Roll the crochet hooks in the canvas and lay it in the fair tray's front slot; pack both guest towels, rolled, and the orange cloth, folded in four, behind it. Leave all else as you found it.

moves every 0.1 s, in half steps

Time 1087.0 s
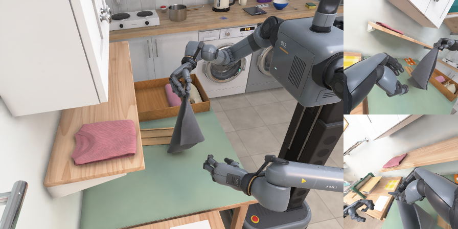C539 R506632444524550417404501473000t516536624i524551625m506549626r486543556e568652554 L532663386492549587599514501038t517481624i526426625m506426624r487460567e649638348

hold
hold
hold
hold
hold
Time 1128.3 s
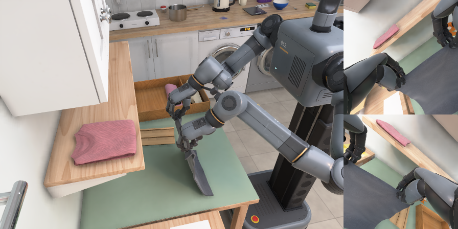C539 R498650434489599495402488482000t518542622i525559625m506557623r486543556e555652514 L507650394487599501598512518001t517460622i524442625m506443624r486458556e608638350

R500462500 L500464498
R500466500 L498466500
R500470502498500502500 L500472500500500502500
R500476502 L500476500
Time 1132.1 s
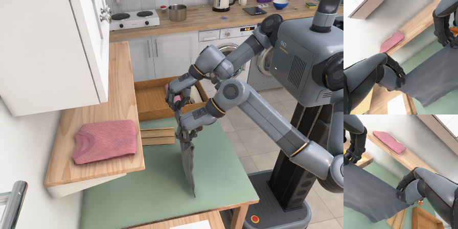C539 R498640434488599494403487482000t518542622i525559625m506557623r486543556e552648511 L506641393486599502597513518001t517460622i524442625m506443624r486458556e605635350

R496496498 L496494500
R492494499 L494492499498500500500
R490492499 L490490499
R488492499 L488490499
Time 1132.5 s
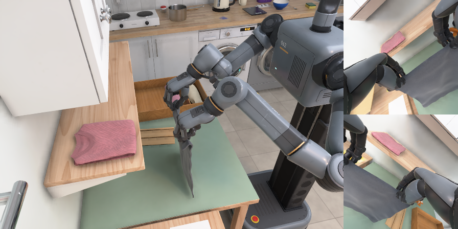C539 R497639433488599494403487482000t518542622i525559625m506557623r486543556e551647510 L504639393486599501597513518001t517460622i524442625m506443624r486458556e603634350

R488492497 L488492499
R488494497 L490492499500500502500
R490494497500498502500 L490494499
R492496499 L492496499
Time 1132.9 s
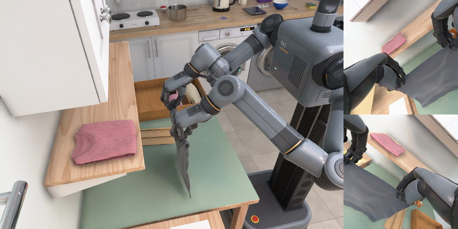C539 R494637433487599494403486481000t518542622i525559625m506557623r486543556e550646510 L501638393486599501597514518001t517460622i524442625m506443624r486458556e601633351

R494498501 L496498498
R498502500 L500500500
R502506500 L502504500
R506514501 L506512501
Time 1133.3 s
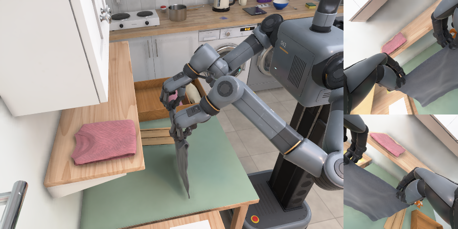C539 R494638433487599494403486481000t518542622i525559625m506557623r486543556e550646510 L501638393486599501597514518001t517460622i524442625m506443624r486458556e600634351

R510518503 L508518501
R512520503 L510520501
R514522503 L514520503
R519520504502500498500 L519520504500500498500
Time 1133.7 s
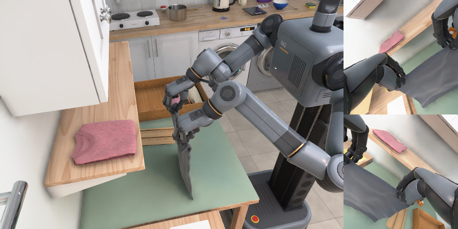C539 R496643433487599494403486481000t518542622i525559625m506557623r486543556e553649511 L504643393486599501597514518001t517460622i524442625m506443624r486458556e604635350

R523518506e507510511 L525520505
R529518505502500498500e509512513 L529518505500500498500
R533518507502500496500e513516511 L533518507500500496500
R535520508e517518508 L535520506502500496500
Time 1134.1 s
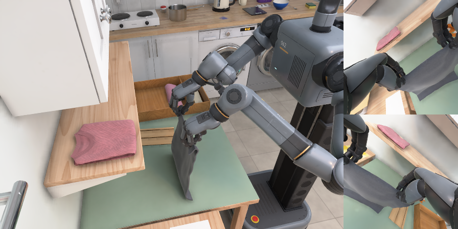C539 R503647434489599495403488481000t518542622i525559625m506557623r486543556e555652514 L511647395488599501598512518001t517460622i524442625m506443624r486458556e608637349

R535522506500500496500e517518510 L537522506502500496500
R535526506501500494500 L537526506501500494500
R535528506501500494500 L535530506
R537532506502500496500 L535532506500500496500
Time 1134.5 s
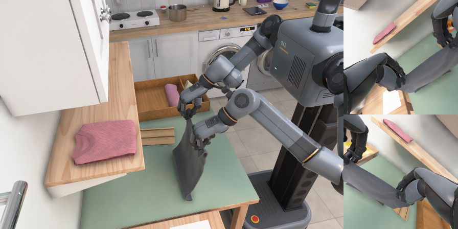C539 R511653436493600495402492481000t518542622i525559625m506557623r486543556e559656516 L518653396491600502598509518001t517460622i524442625m506443624r486458556e615639349

R537534508502500496500 L537532508501500494500
R537534508501500494500 L537534508501500494500
R537536508501500494500 L537534506499500494500e532500495
R537536508501500494500 L537536508501500494500
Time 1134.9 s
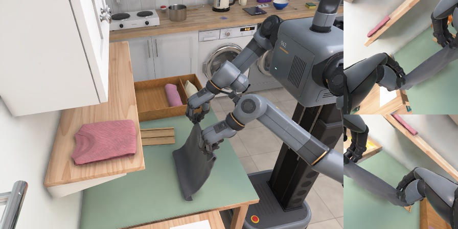C539 R518660437496600496402496481000t518542622i525559625m506557623r486543556e564660519 L526660398495600502598505518001t517460622i524442625m506443624r486458556e622640348

R537536508501500494500 L537536508501500494500
R537538508501500494500 L537538508501500494500
R539540508501500492500 L539540506501500492500
R539540508501500492500 L539540508501500492500
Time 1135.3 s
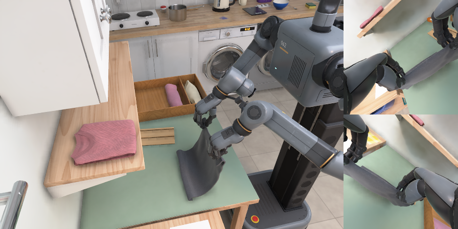C539 R528670439502600497402501481000t518542622i525559625m506557623r486543556e571664522 L535670399501600503598499519001t517460622i524442625m506443624r486458556e629642348

R539540508501500494500 L539540508501500494500
R539542506501500494500 L539540508501500494500
R539540506501500492500e522510518 L539540508501500492500
R537538508503500492500 L537540506501500492500e531508509
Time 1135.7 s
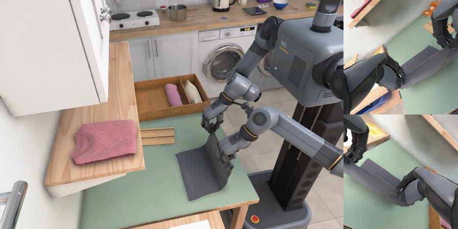C539 R537679441507600498402507481000t518542622i525559625m506556623r486543556e576667526 L544679401506600504598493519001t517460622i524442625m506443624r486458556e637642349

R535538508503500492500 L535538506501500492500e536522518
R535538508501500492500 L537536506501500492500e539532528
R537538508501500492500 L539536506501500492500e541528528
R539536508501500492500 L539536508501500492500e539518524
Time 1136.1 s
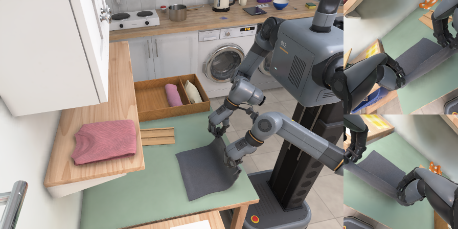C539 R545687442513599499403513481000t518541622i525559625m506556623r486543556e582669529 L553687403512599505598487518001t517460622i524442625m506443624r486458556e645648354

R539536508501500492500 L539536508501500492500e534508517
R537536508503500490500 L537536508501500490500
R533534507503500490500i499491497 L533534507501500490500
R529530505501500492500 L527532505503500492500
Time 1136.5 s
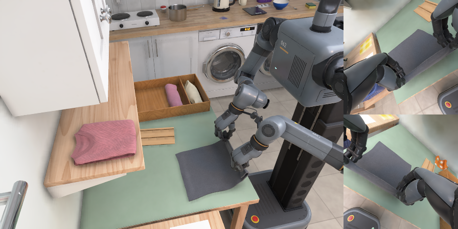C539 R553695444520598501404520482000t518541622i525558624m506556623r486543556e587671532 L561695404519598506596480518001t517461622i524442625m506443624r486458556e651649356

R523528504501500492500 L523530504503500492500
R514524503503500488500 L516526502503500488500
R510522503503500486500 L508522501503500486500
R504520502502500484500 L504518502502500484500
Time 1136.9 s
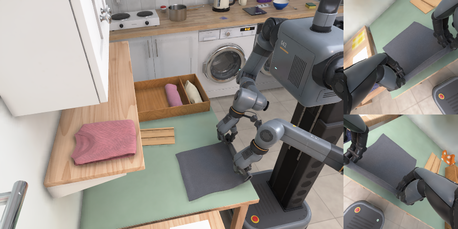C539 R557700445529596502406529482000t518541622i525558624m506556623r486543556e590671532 L564700405528596509594471518001t517461622i524443624m506444624r486458556e652649357

R502518500504500479500t501514494 L502516502504500479500
R502516500504500479500 L502514502504500479500
R500514500504500481500 L500514500504500479500
R496514500504500479500 L498514498504500479500
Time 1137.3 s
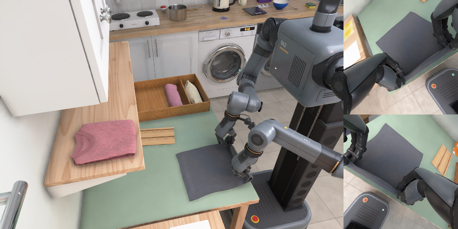C539 R557703445543590505412544483000t517541622i524558624m506556623r486543556e590672529 L565703405542590511588456517001t517461622i524443624m506444624r486458556e646652357

R494512499504500477500 L494514499504500477500
R492512499505500475500 L492514499505500475500
R490514499505500475500m500494498e482496480 L490512499505500475500
R490512499503500476500e471492489 L490510497506500477500
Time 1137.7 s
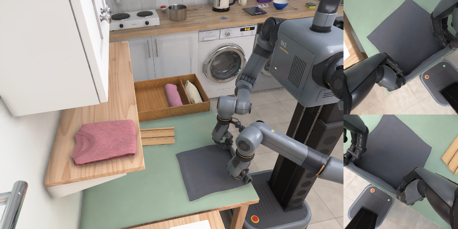C539 R556706444559580508421560485000t517540622i524558624m506555623r486543556e588672524 L563706405558580514579440515001t517461623i524443624m506444624r486458556e637654359

R490510499504500477500e463488494 L490510497504500477500
R490510499504500479500e465488494 L490510499504500479500
R492510499504500481500e471490493 L492510499504502481500
R492508499502500484500e475490493 L492508499502500484500
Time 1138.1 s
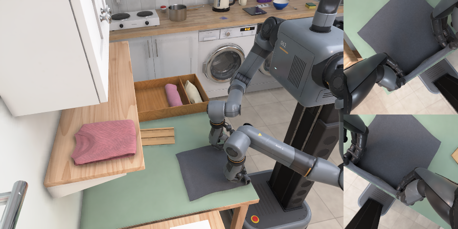C539 R554708444571570511432572487000t517540623i524557624m506555623r486543556e581669522 L562708405570570516569428513001t517461623i524443624m506444624r486458556e629656360

R492506499502500484500e477490492 L492508499502500484500
R494506499503500486500e477490492 L494506499503500486500e472496501
R496506498503500488500 L494506499503500488500e473490495
R494504499501500490500e480490498 L496504498503500490500e475490493
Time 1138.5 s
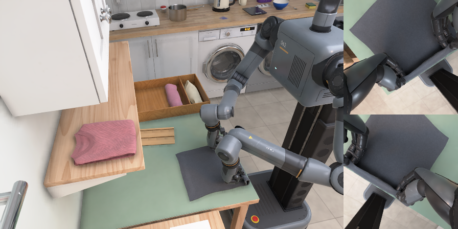C539 R553709444578561512440579488000t517540623i524557624m506555623r486543556e576667520 L561709404577561518560421511001t517461623i524443624m506444623r486458556e622656361

R496502498501500492500 L496502500503500492500e479490492
R496502500501500494500e482490502 L498502500501500494500
R498502500501500494500e483490506 L498502500500500496500e487490493
Re488494505 L498500500500500498500e491490493
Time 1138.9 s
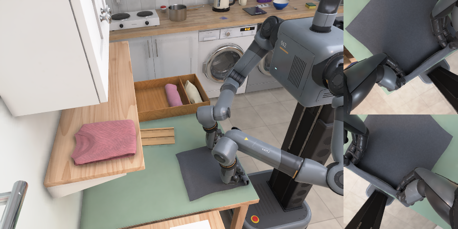C539 R552709444581557513444582489000t517540623i524557624m506555623r486543556e572665521 L560709404579558518557419511001t517461623i524443624m506444623r486458556e619654359

hold
hold
hold
L500500500
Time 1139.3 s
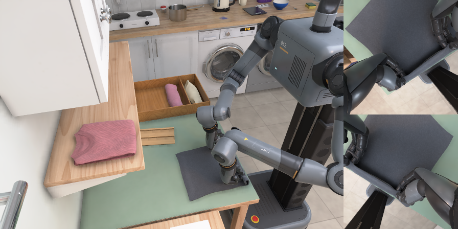C539 R553709444581557512444582489000t517540623i524557624m506555623r486543556e571665521 L560709404580558518557418511001t517461623i524443624m506444623r486458556e618653359

R498500500e488492505 L498502500500500498500
R498502500500500498500e483488508
R496502500e484490506 L498502498502500498500
R496504498500500496500e484490502 L496504498502500496500
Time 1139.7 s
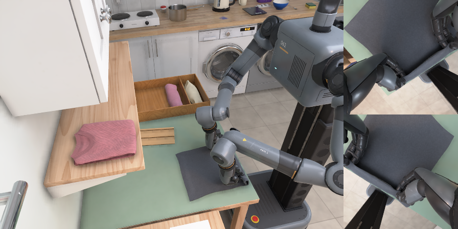C539 R552710444582556513445583489000t517540623i524557624m506555623r486543556e569663522 L560710404581556519555417510001t517461623i524443624m506444623r486458556e617653359

R496502498500502496500e484490502 L494504499502500496500e483492496
R494502499502502496500e484490502 L494502499502500496500e483486490
R494502499e486490501 L496502498e485486492
R496500500498500502500t501511496i500495498m500497499r500499502e492494505 L498500500498500502500t501489496i499507498m500504498r500500502
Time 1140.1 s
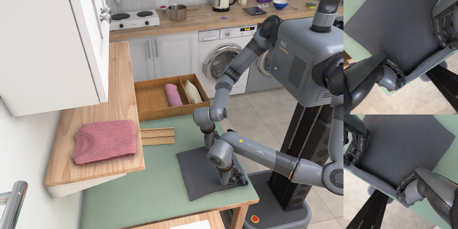C539 R551710443583554512447584490000t517540623i524557624m506554623r486543557e565661522 L559710404582554519553416510001t517461623i524443624m506445623r486458557e614651358

R498498500497500508500t500501500i500500499m500502501r500499505 L498498498499500508500t500498499i500501499m500498500r500502506
R498496500497500510500t500494501i500504501m500506502r500497507 L498496500499500510500t500505501i500497500m500495501r500501506
R498494500499500510500t500494501i500503501r500498507 L498494500497500510500t499505501i500497500m500495501r500501506
R498496500499500512500t500490501i501506501m500509501r500499505 L498496500497500510500t499509501i501493500m500492501r500501505
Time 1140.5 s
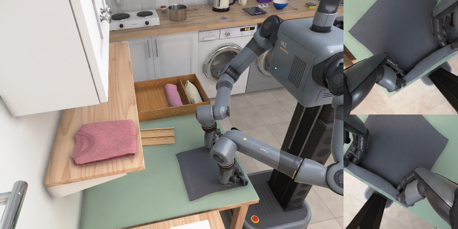C539 R550709443578561511440579489009t517534624i525560625m506560625r487540565e565661524 L558710404577561518560421511009t517466624i525440624m506440624r487459564e616651357

R498498498497500512500t500496500i500502500m500503500 L496498498497500512500t500504500i500497500m500496500
R496496498497500514500t500495500i500504500m500505500 L496498498497498514500t500505500i500496500m500495500
R492496499498500516500t500499500i500501500m500502500r500500501 L494496499498498516500t500502500
R488498497496500517500t500497500i500504500m500505500 L490496497498500518500t500503500i500497500m500495501
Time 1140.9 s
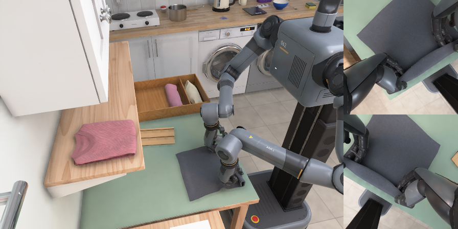C539 R549709443571570510431572487018t517529624i525564625m506564625r487540567e566661526 L556709403570570517568428513020t517471624i525435624m506435624r487460566e620650355

R488498497496500517500i500502500m500502500 L486498497496500519500i500497500m500495501
R490496497496500519500t500497500i500503500m500503500 L488498499496500517500t500503500m500498500
R492496499496500519500m500501500 L492498499496500519500t500503500i500498500m500499500
R496496500496500523500t500497500i500503500m500503500 L498496498496500523500t500503500i500498500m500499500
